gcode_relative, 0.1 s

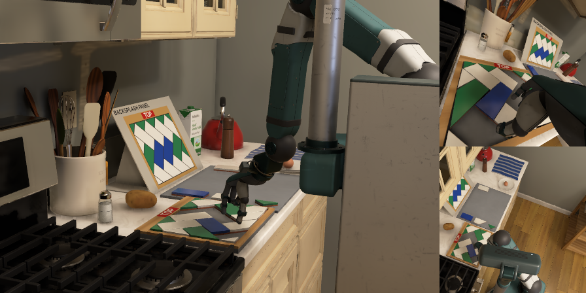R 245 446 59, -14 16 -98, 65 76 3, 40, tips 15 9 124, 16 84 126, 6 43 74. Base. Camera -1165 -19 540, 92 33 -20, 34 -94 3

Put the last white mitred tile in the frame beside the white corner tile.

G91 G1 X28.1 Y8.5 Z0.4 A2.2 B1.5 C-5.2 S39.4
